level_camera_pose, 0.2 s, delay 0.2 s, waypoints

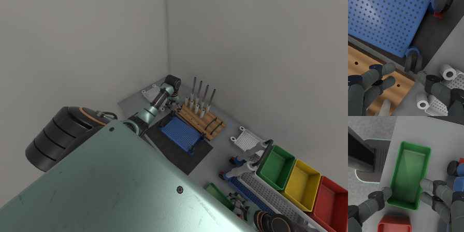R 250 663 -34, -29 93 21, 51 -3 86, 42, tips 0 -30 145, 12 29 147, -12 29 147. L 1 653 516, 3 100 -1, -94 3 33, 32, tips 0 25 145, 12 -24 146, -12 -24 146. Base. Head 37 55. Camera 768, 0 82 57, 100 0 0
R563666241471593521551497586042t500500500i500500500m500500500 L500663379503600499406503533032t500500500i500500500m500500500 B500500500 E500500

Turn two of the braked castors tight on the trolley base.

R563666241472594521552496585042i500500499 L515659378505600497407504462041t500505500i500495500m500495500 B499501500
